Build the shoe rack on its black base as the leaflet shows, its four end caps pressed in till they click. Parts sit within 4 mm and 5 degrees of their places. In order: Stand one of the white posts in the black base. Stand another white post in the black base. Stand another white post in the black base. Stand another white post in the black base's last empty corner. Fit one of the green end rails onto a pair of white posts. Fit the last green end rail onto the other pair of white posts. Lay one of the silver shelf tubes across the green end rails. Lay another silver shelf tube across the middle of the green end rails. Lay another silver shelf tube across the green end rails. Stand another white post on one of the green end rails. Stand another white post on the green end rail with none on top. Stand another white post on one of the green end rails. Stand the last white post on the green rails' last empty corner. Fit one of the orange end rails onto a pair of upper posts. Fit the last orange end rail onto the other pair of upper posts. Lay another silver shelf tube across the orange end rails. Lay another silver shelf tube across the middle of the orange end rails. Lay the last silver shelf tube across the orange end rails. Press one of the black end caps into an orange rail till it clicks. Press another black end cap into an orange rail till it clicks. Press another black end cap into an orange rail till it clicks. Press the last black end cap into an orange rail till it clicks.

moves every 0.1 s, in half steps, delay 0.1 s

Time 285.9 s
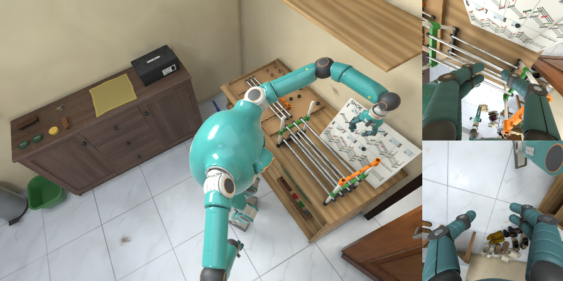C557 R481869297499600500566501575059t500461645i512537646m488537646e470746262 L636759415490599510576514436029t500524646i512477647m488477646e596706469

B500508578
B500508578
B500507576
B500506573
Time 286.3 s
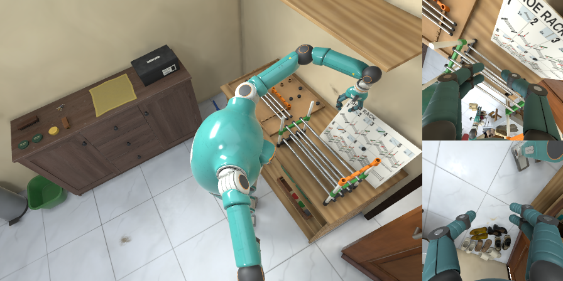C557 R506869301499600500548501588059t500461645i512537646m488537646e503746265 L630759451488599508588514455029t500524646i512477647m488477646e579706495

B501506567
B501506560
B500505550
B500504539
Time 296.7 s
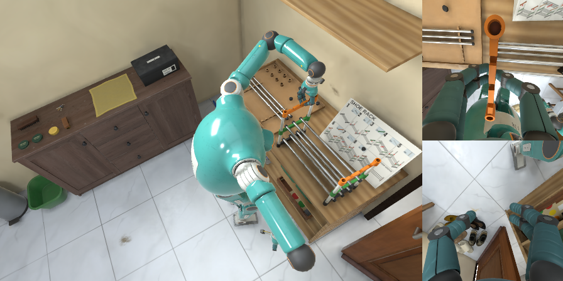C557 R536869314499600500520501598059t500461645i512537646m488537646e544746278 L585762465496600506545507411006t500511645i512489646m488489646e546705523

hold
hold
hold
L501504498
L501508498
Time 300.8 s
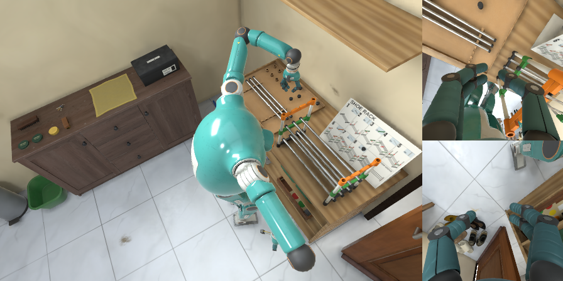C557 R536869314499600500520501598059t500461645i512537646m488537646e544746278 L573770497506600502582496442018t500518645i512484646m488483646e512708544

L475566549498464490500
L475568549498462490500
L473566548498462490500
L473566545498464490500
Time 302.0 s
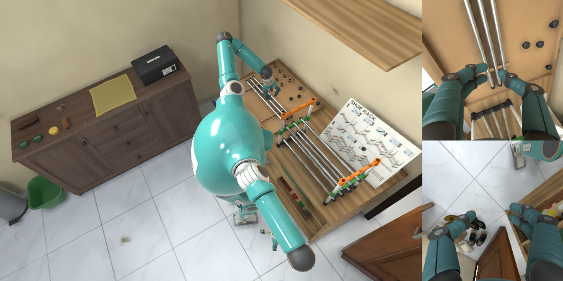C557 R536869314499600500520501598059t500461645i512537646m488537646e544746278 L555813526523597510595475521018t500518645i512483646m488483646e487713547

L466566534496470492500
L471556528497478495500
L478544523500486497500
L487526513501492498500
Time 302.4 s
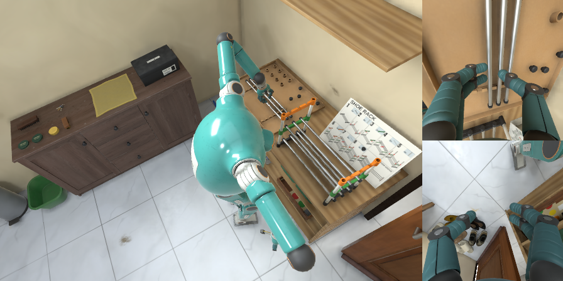C557 R536869314499600500520501598059t500461645i512537646m488537646e544746278 L548827533527596513586471541018t500518645i512483646m488483646e488715548

hold
hold
hold
hold
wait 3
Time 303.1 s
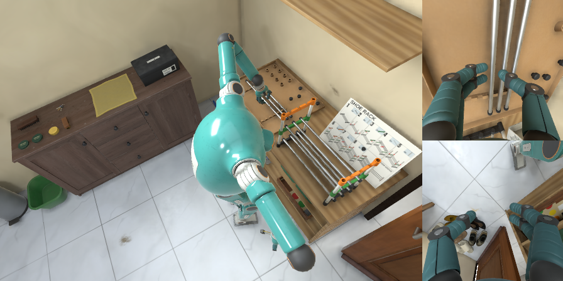C557 R536869314499600500520501598059t500461645i512537646m488537646e544746278 L546830535527595514585470544018t500518645i512483646m488483646e489716548

hold
L496510517
L489520535498500499500
L486526545
L486528545
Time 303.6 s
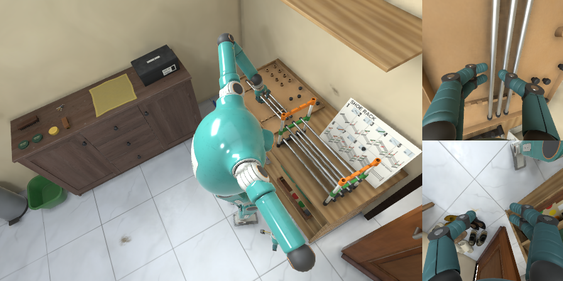C557 R536869314499600500520501598059t500461645i512537646m488537646e544746278 L545833539527595514585470544018t500518645i512483646m488483646e488716548

L493530533
L501528521
L504526511
L505524504
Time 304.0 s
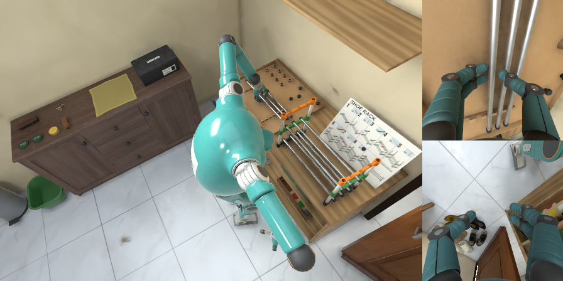C557 R536869314499600500520501598059t500461645i512537646m488537646e544746278 L544839546527595514585470544018t500518645i512483646m488483646e490719549

L504514501e517506501
hold
hold
Lt500496500i500503500m500504500
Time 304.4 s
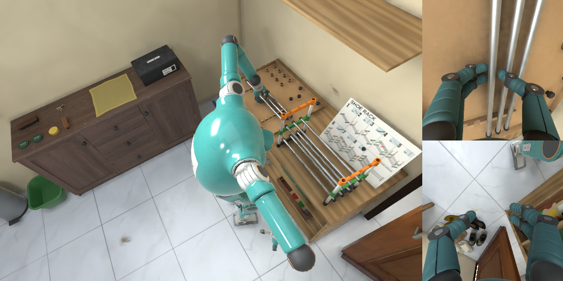C557 R536869314499600500520501598059t500461645i512537646m488537646e544746278 L544842546527595514584469544018t500518645i512483646m488483646e493720549

Li500504500m500505500
Lt500495500
Lt500495500i500504500m500502500
Lt500496498i500503499m500504498
Lt500487493i500510495m500512495
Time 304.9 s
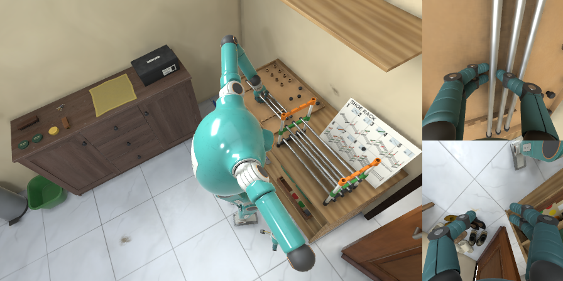C557 R536869314499600500520501598059t500461645i512537646m488537646e544746278 L544842546527595514584470544011t500514646i512486647m488486647e493721549

Lt500478488i500517492m500519492
Lt500476487i500519491m500520491
hold
hold
L502478501
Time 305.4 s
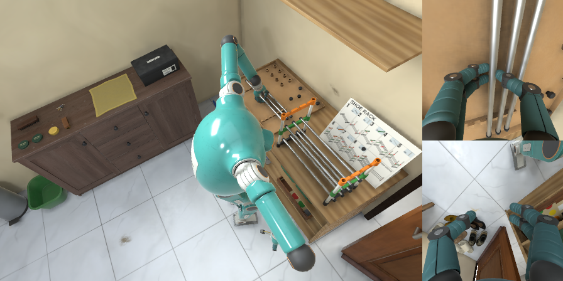C557 R536869314499600500520501598059t500461645i512537646m488537646e544746278 L544842546527595514584470544008t500512644i512488646m488488646e493721549

L506452499
L521430497
L539418488499500502500
L554416482
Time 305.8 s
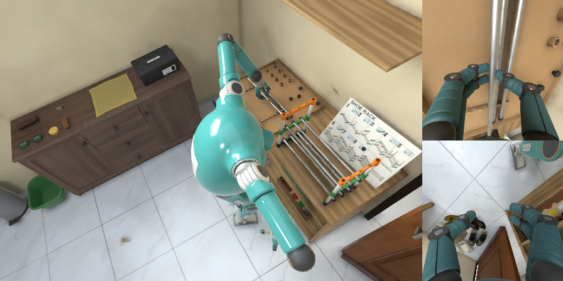C557 R536869314499600500520501598059t500461645i512537646m488537646e544746278 L547831546527595514584470544008t500512644i512488646m488488646e488716548

L565418478497500503500
L571422473498500506500
L574424470498500506500
L573426465496500505500
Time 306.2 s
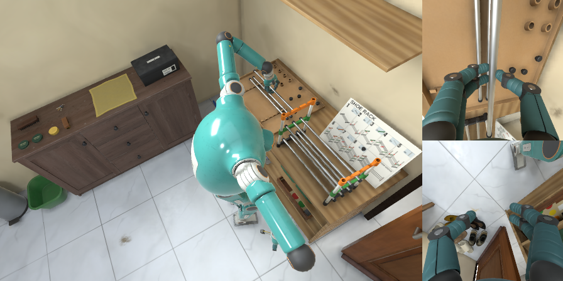C557 R536869314499600499520501598059t500461645i512537646m488537646e544746278 L561813541524596513585473544008t500512644i512488646m488488646e487713547

L573428462496500505500
L571430458498500506500
L570430454498500506500
L565428447
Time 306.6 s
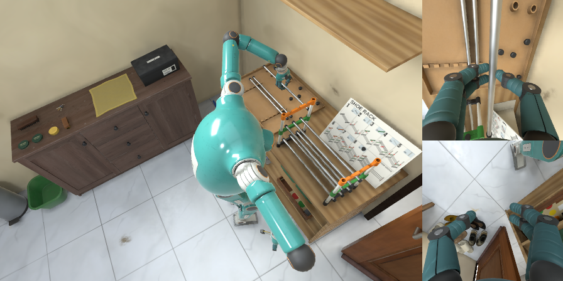C557 R536869314499600499520501598059t500461645i512537646m488537646e544746278 L577798532520597510587477545008t500512644i512488646m488488646e497714547

L560428443497500503500e561490489
L555430439498500506500e567484485
L552432434498502506500
L544440428498502506500
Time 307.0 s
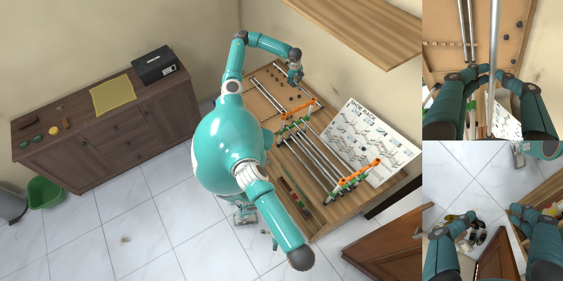C557 R536869314499600499520501598059t500461645i512537646m488537646e543745278 L589783520517598509587481545008t500512644i512488646m488488646e510712545

L541430425497500503500
L538436420496500505500
L536442416498500506500e569476461
L533446413498500506500
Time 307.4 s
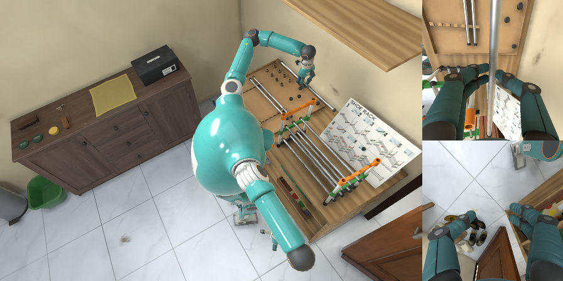C557 R536869314499600499520501598059t500461645i512537646m488537646e543745278 L598769503513599506588486545008t500512644i512488646m488488646e525709540

L531450409496500505500
L530454405496500505500
L526464402498500506500
L527474398499500504500
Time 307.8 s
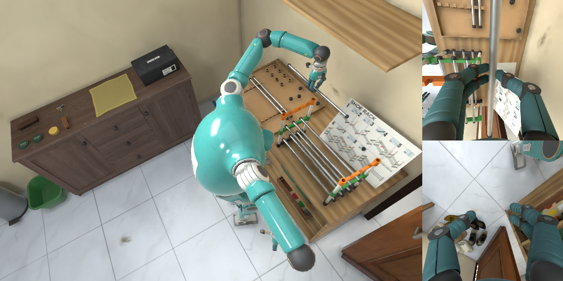C557 R536869314499600499520501598059t500461645i512537646m488537646e544746278 L605759484509600505589490545008t500512644i512488646m488488646e539705529

L527482395497500503500
L524490395496500505500e557488428
L522496396496500505500e554490423
L520502394496500505500e552500421
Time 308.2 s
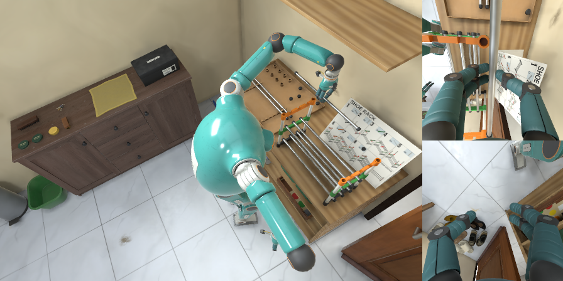C557 R536869314499600499520501598059t500461645i512537646m488537646e544746278 L610756461505600503589494545008t500512644i512488646m488488646e553702515

L519504393496502505500e548502417
L516510393e543504414
L513506394497500503500e535502414
L506506401
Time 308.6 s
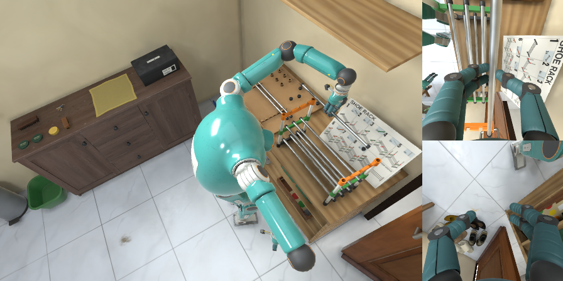C557 R536869314499600499520501598059t500461645i512537646m488537646e544746278 L614757438502600501589498545008t500512644i512488646m488488646e563702497

L503508414497500503500
L504500436
L502502457
L499500479
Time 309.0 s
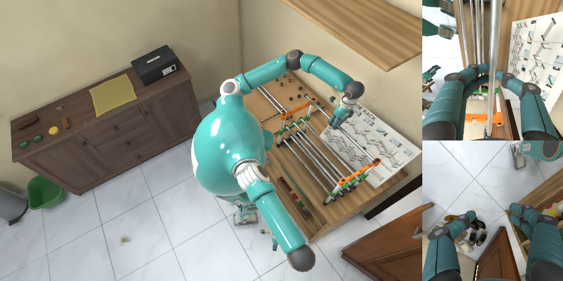C557 R536869314499600500520501598059t500461645i512537646m488537646e544746278 L615758422500600500589500545008t500512644i512488646m488488646e568703481

L501500493
L502500501
hold
hold
hold
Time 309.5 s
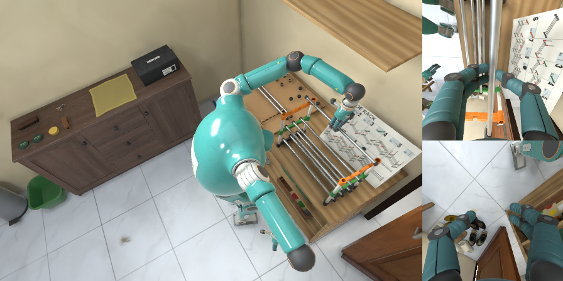C557 R536869314499600500520501598059t500461645i512537646m488537646e544746278 L615758420500600500589500545008t500512644i512488646m488488646e568703479

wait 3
L500502500
L500506497502500501500
L501510496503500503500
L501510496503500503500
L501510496
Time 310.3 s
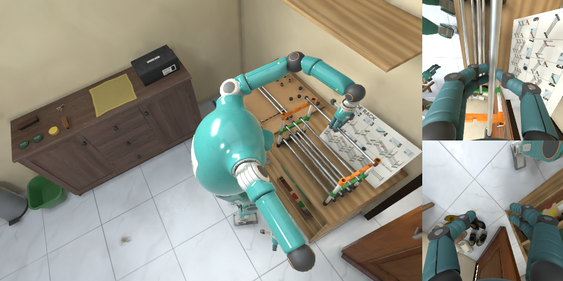C557 R536869314499600500520501598059t500461645i512537646m488537646e544746278 L615759420499600501589500545008t500512644i512488646m488488646e569704478

L501510496503502503500
L501510498
L501510498
L500512500
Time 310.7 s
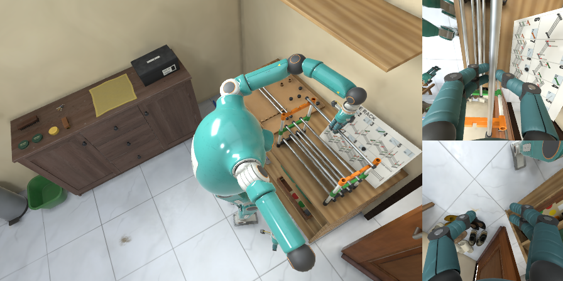C557 R536869314499600500520501598059t500461645i512537646m488537646e544746278 L615761419498600503590501544008t500512644i512488646m488488646e570705476

L500512500
L500510500
L499510502
L497508503
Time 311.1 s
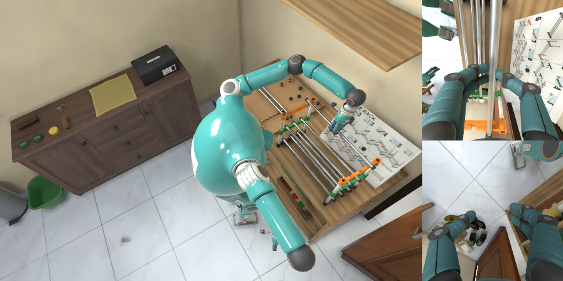C557 R536869314499600500520501598059t500461645i512537646m488537646e544746278 L615764419498600502590501544008t500512644i512488646m488488646e570706476

L496506507
L496506507
L498508506498500499500
L499510502497500497500
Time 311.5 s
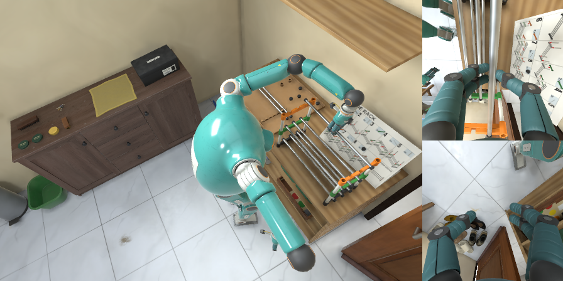C557 R536869314499600500520501598059t500461645i512537646m488537646e544746278 L614766420498600503590501544008t500512644i512488646m488488646e570707478

L501510498496500499500
L501510496
L501508498498500499500
L500506500
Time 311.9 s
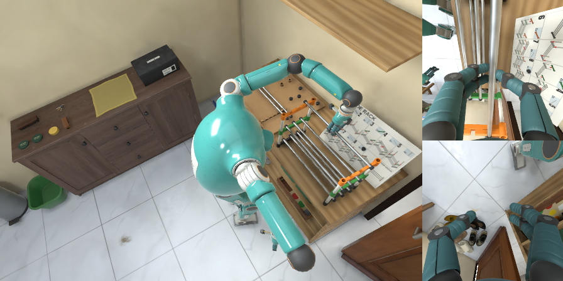C557 R536869314499600500520501598059t500461645i512537646m488537646e544746278 L615768420499600500590501544008t500512644i512488646m488488646e570708479

L500500500500500500500
hold
Lt500478489m500520491
hold
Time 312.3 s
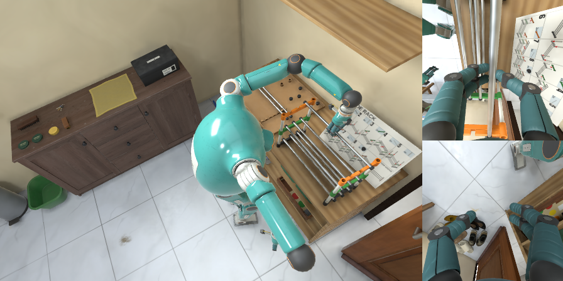C557 R536869314499600500520501598059t500461645i512537646m488537646e544746278 L615768420499600500590501544008t500512644i512488646m488488646e570708480

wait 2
Lt500483492i500514494m500515493
Lt500494497i500505498m500505498
Lt500501500i500499500m500499500
Lt500502500i500498500m500498500
Lt500502500i500498500m500498500
hold
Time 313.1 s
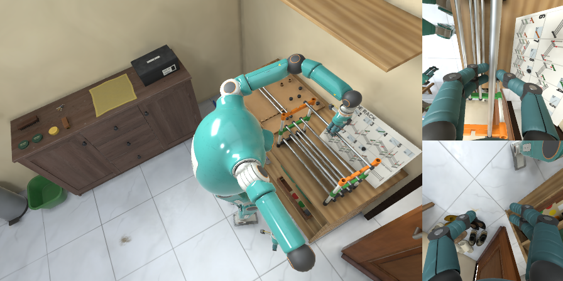C557 R536869314499600500520501598059t500461645i512537646m488537646e544746278 L615768420499600500590501544012t500515645i512486646m488486646e570708480

L500498500
L500480500
L497462503
L489458519m500498500
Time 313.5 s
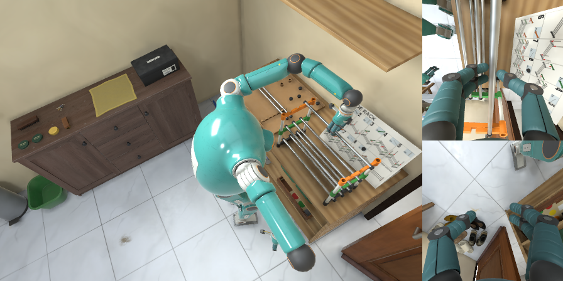C557 R536869314499600500520501598059t500461645i512537646m488537646e544746278 L615765420499600500590501544014t500516645i512485646m488485646e570708479

L478466539t500501500i500499500
L466474566501498498500t500502500
L455480585503498497500t500502501i500498501
L448486594503500497500
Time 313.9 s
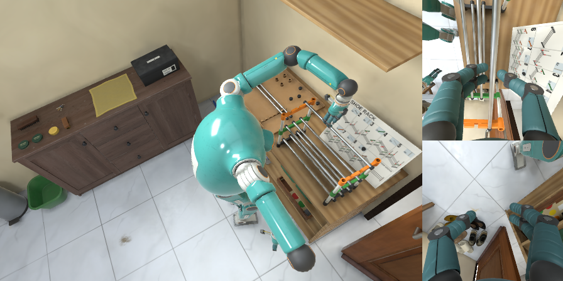C557 R536869314499600500520501598059t500461645i512537646m488537646e544746278 L609759430500600501589500545016t500517645i512484646m488483646e566703488

L445490597503500497500
L445494597502500494500
L445498597502500494500
L445504597504500495500
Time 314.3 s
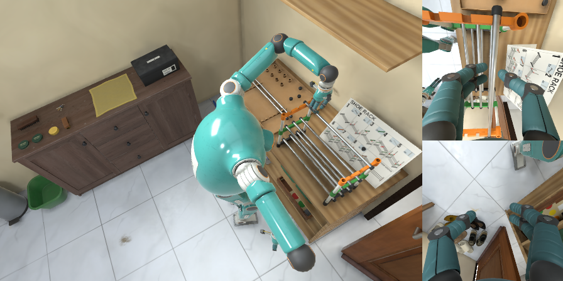C557 R536869314499600500520501598059t500461645i512537646m488537646e544746278 L597756451505600502589495545018t500518646i512483647m488483646e555700510

L445508597504500495500e424500580
L446516596504500495500e417502574
L449528593504498495500
L453546588504498495500
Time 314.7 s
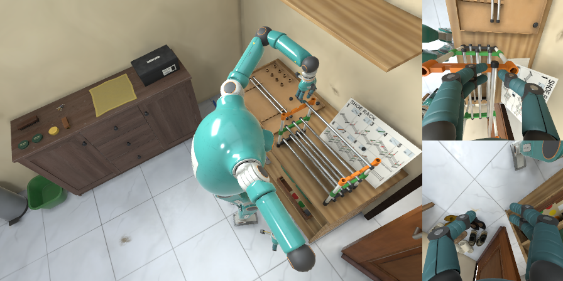C557 R536869314499600500520501598059t500461645i512537646m488537646e544746278 L586759472509599504589490545018t500518646i512483647m488483646e539701528

L461564582504500495500
L467576574504500495500
L471582569505500494500
L471582569504500493500
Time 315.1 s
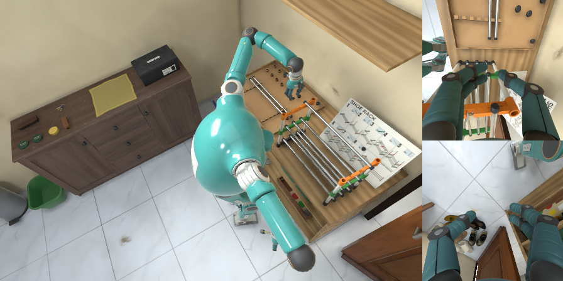C557 R536869314499600500520501598059t500461645i512537646m488537646e544746278 L578773489513599507588485545018t500518646i512483647m488483646e522707540

L468582570502500494500
L467582568502498494500
L467582568505498494500
L465582570505500494500
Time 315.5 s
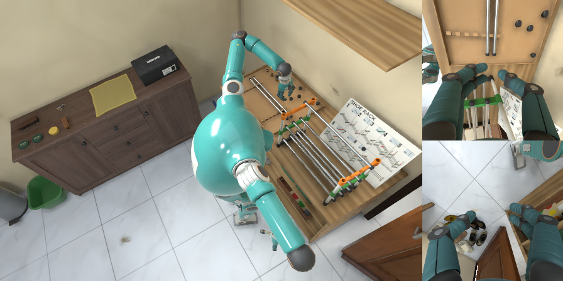C557 R536869314499600500520501598059t500461645i512537646m488537646e544746278 L571791504518598509587480545018t500518646i512483647m488483646e508712546

L465582570502500494500
L465580570502500494500
L464580572504500493500
L462580570504500493500
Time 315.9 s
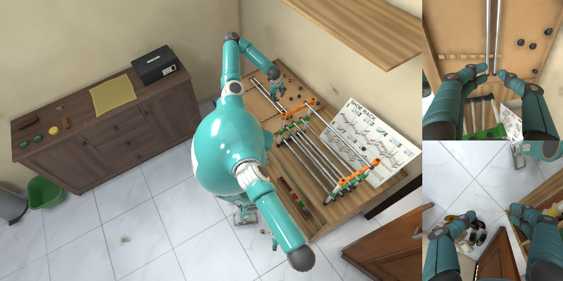C557 R536869314499600500520501598059t500461645i512537646m488537646e544746278 L564808519522597511586475544018t500518646i512483647m488483646e497715548

L464576569504498493500
L470566558
L475556549503500497500
L478546542
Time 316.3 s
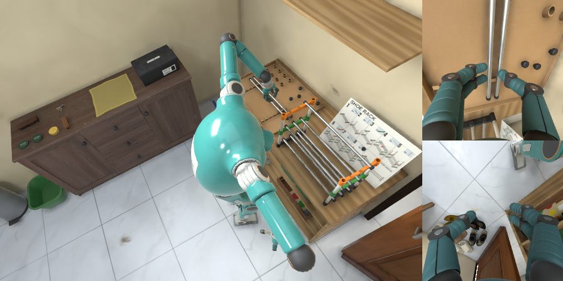C557 R536869314499600500520501598059t500461645i512537646m488537646e544746278 L556824532526596513585471545018t500518646i512483647m488483646e492716548

L481540536501500498500
L489524519
hold
L500500500
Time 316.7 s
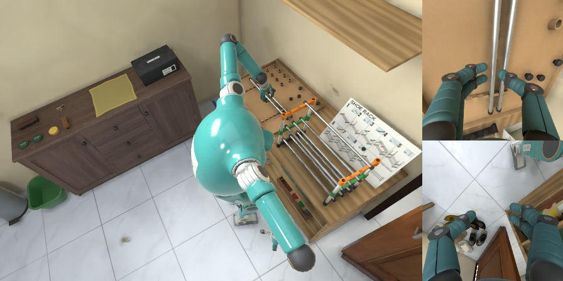C557 R536869314499600500520501598059t500461645i512537646m488537646e544746278 L553831538527595514584470544018t500518646i512483647m488483646e492718548

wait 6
L495508519
L491518536
L487524547
L489526545
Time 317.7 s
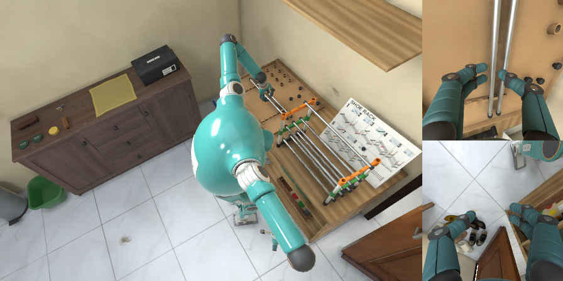C557 R536869314499600500520501598059t500461645i512537646m488537646e544746278 L552833542527595514584470544018t500518646i512483647m488483646e492718548

L493528536
L499528523
L504528511e524512502
L506524505
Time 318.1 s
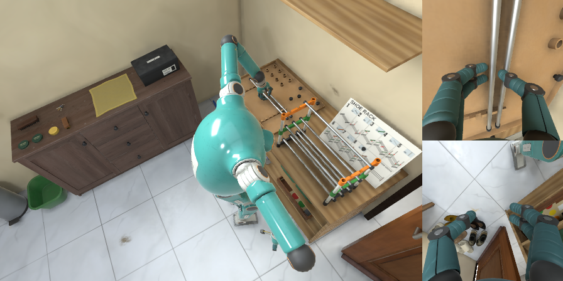C557 R536869314499600500520501598059t500461645i512537646m488537646e544746278 L551838549527595514584470544018t500518646i512483647m488483646e493721549

hold
L500506500
hold
Lt500495500i500505500m500504500
hold
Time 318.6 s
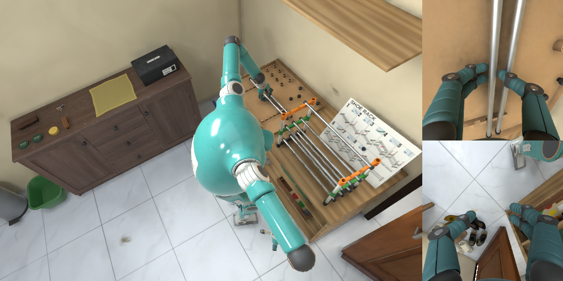C557 R536869314499600500520501598059t500461645i512537646m488537646e544746278 L551842550527595514584470544018t500518646i512483647m488483646e497722549

Lt500494500i500506500m500504500
Lt500497500i500501500m500502500
Lt500490496i500508497m500507498
Lt500481490i500515493m500514494
Lt500474485i500521490m500520491
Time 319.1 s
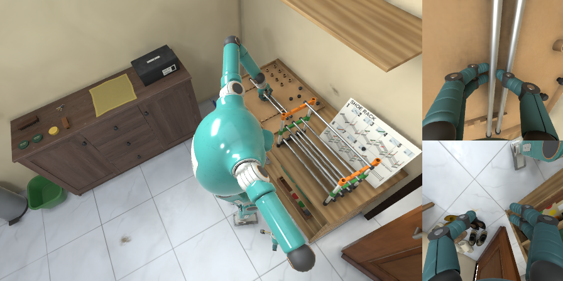C557 R536869314499600500520501598059t500461645i512537646m488537646e544746278 L551842550527595514584470544010t500514646i512486647m488486647e497722549

Lt500476486
Lt500476487i500522490m500520491
hold
hold
L500476500
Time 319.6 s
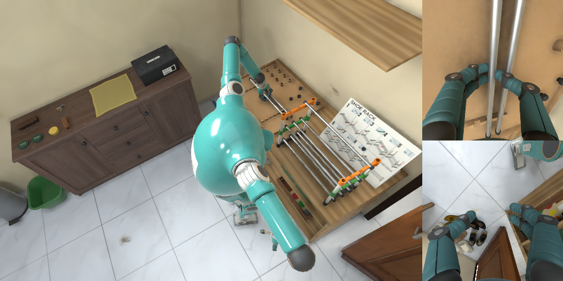C557 R536869314499600500520501598059t500461645i512537646m488537646e544746278 L551842550527595514584470544007t500512645i512487647m488487646e497722549

L504452498
L519428490
L534416478
L548412470497500503500
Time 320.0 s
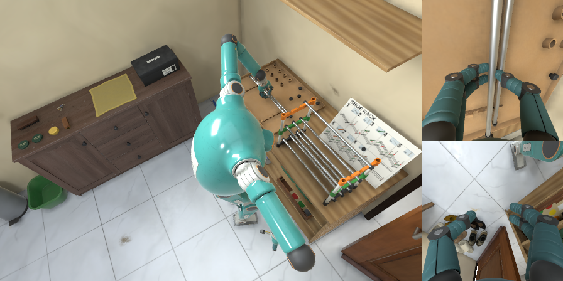C557 R536869314499600499520501598059t500461645i512537646m488537646e544746278 L553833549527595514584469544007t500512645i512487647m488487646e492718548

L556416464
L563420459498502506500
L565422456498502506500
L568424453498500506500
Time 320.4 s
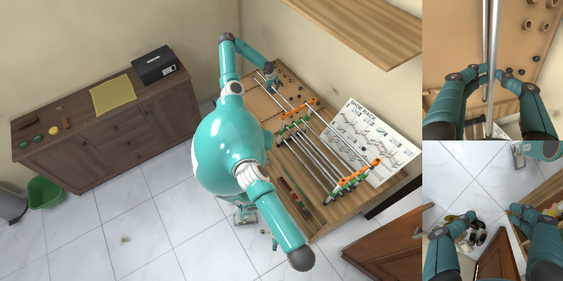C557 R536869314499600499520501598059t500461645i512537646m488537646e544746278 L565815542525596513585472544007t500512645i512487647m488487646e491714547

L566426451498500506500
L565428450
L563428446497500503500
L560428443496500505500e564490486
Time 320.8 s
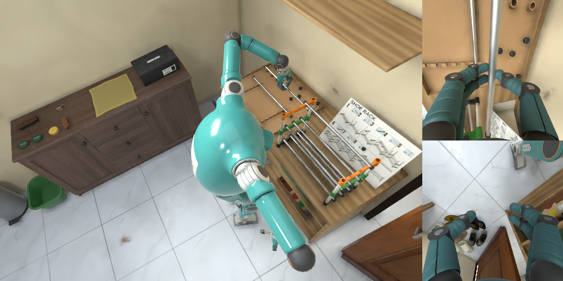C557 R536869314499600499520501598059t500461645i512537646m488537646e544746278 L579799532521597511587476544007t500512645i512487647m488487646e500714547

L558430439498500506500e570486485
L555428437498500506500e568484481
L548432433498500506500e566484477
L543426429497500503500
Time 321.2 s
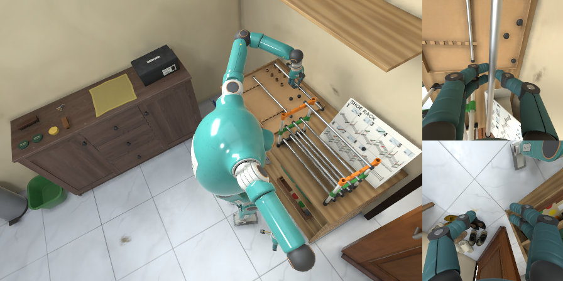C557 R535869314499600500520501598059t500461645i512537646m488537646e544746278 L591784519517598509587481545007t500512645i512487647m488487646e514712544

L538430423496500505500
L531438416498500506500
L526440412498500506500m500521490
L519444409496500505500
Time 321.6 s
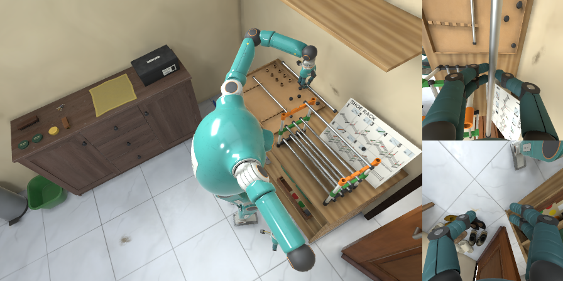C557 R536869314499600499520501598059t500461645i512537646m488537646e544746278 L599769502513599507588485545007t500512645i512487647m488487646e528708538

L514452405496500505500e555472452
L511462400499500504500
L509470396499500504500
L506480393496500505500
